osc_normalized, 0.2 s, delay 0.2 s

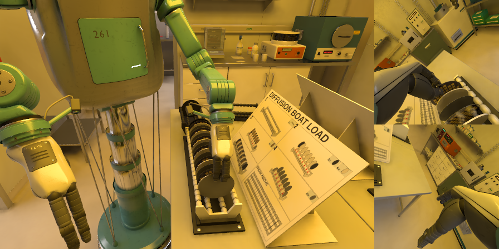R 487 -274 212, 0 0 -100, 100 0 0, 96, tips 15 -12 123, 21 106 124, 4 106 125. L 536 50 137, 6 -4 -100, -80 60 -7, 0, tips 15 -42 124, 21 -53 125, 4 -53 125. Base. Camera 787 -267 517, -66 56 -50, 64 77 1

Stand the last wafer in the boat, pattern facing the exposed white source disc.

[0.000, 0.000, 0.000, 0.000, 0.000, 0.000, -1.00, 0.000, 0.000, 0.000, 0.000, 0.000, 0.000, 0.000, 0.000, 0.000, 0.004, -0.005, -0.038, 0.093, 0.125, -0.001, 1.00, 0.000, 0.000, 0.000, 0.000, 0.000, 0.000, 0.000, 0.000, 0.000, 0.000, 0.000, 0.000]
